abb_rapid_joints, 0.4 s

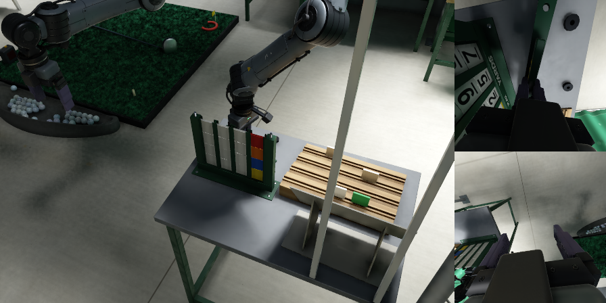R joints 16 5 18 84 -1 -100 -19, 501 -405 357, 0 0 -100, 0 -100 0, 94. L joints 36 3 -121 63 -36 -35 40, 190 19 86, 0 0 -100, -95 32 0, 12. Torso joints 786. Base. Camera 1054 428 1022, -61 -34 -72, -43 90 -6
T_ROB_R: MoveAbsJ [15.7,5.3,18.5,83.6,-0.6,-100.2,-18.6], vmax, fine, tool0;
T_ROB_R: g_MoveTo 94.0;
T_ROB_L: MoveAbsJ [36.4,3.0,-121.1,63.3,-36.1,-34.5,39.8], vmax, fine, tool0;
T_ROB_L: g_MoveTo 11.6;
Set_torso [786.0];
Set_base [0.0,0.0,0.0];

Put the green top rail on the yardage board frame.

T_ROB_R: MoveAbsJ [15.8,5.3,18.4,83.5,-0.6,-100.1,-18.5], vmax, fine, tool0;
T_ROB_L: MoveAbsJ [42.8,12.4,-110.2,87.3,-54.4,-44.4,57.5], vmax, fine, tool0;
T_ROB_L: g_MoveTo 0.0;
Set_base [-0.1,0.0,0.0];
